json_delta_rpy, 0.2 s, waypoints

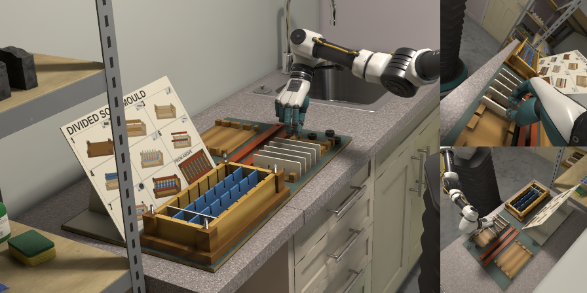R 429 -543 97, 2 4 -100, 38 92 4, 13, tips 15 33 124, 23 61 125, 6 61 125, -10 40 66, -21 39 60. Base. Camera 328 1241 815, 16 -91 -39, -99 -15 -6

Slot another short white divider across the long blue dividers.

{"arm": {"position": {"x": -0.4, "y": -1.4, "z": -6.1}, "rotation": {"roll": -0.1, "pitch": 0.0, "yaw": -0.3}, "grip": 0.14, "thumb": {"thumb_x": 0.1, "thumb_y": 0.1, "thumb_z": 0.0}, "index": {"index_x": 0.0, "index_y": 0.2, "index_z": 0.1}, "middle": {"middle_x": -0.1, "middle_y": 0.6, "middle_z": 0.1}, "ring": {"ring_x": -0.1, "ring_y": 0.3, "ring_z": -0.2}, "little": {"little_x": 0.2, "little_y": -0.1, "little_z": 0.0}}, "base": {"forward": -0.1, "left": -0.1, "turn_left": 0.0}}
